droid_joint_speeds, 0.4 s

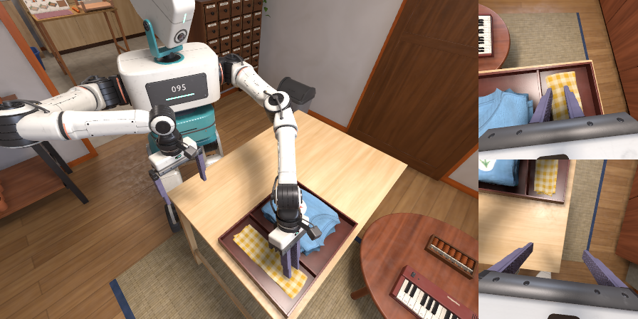R joints 110 30 -100 114 -79 81 64, 398 -79 920, 8 3 -100, 31 -95 -1, 128. L joints 90 9 -115 40 -82 52 54, 726 139 793, 40 -4 -92, 30 -94 17, 30. Torso joints 293. Base. Camera 866 -103 1504, -63 29 -72, 41 91 1

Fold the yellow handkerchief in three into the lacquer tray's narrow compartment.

[0.05, 0.23, 0.02, 0.13, 0.11, 0.12, -0.11, 0.00, 0.01, 0.02, -0.01, 0.02, 0.01, -0.01, 0.00, 0.77, -0.001, 0.000, 0.000, 0.000]
